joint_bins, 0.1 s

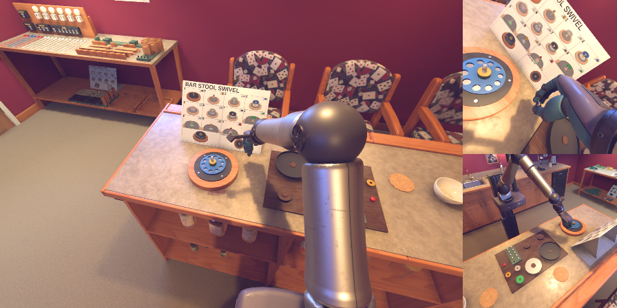R joints -20 43 1 86 -2 14 0, 638 237 130, 0 -1 -100, 93 37 0, 7, tips 16 35 124, 23 54 125, 6 60 125, -10 43 56, -22 42 51. Torso joints 888. Base. Camera 21 173 774, 67 15 -73, 22 -98 0

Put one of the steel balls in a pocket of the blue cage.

127 134 136 116 126 136 121 0 128 128 128 128 128 128 128 128 128 128 128 128 128 128 128 128 128 128 128
